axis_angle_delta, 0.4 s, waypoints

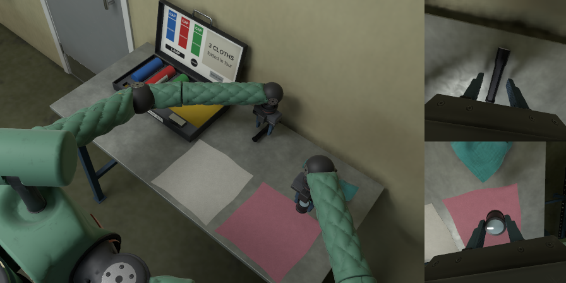R 688 -419 142, 0 0 -100, -1 -100 0, 40. L 954 -86 30, 0 1 -100, -4 -100 -1, 50. Base. Camera -34 -569 1317, 49 37 -79, 64 -77 3

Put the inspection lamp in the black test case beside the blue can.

right position: 0.0 0.0 0.0; rotation: -0.54 -0.57 0.62 0.4; gripper: 3.6
left position: 0.0 0.0 -1.0; rotation: -0.97 -0.24 -0.08 0.6
base: 0.0 0.0 0.1
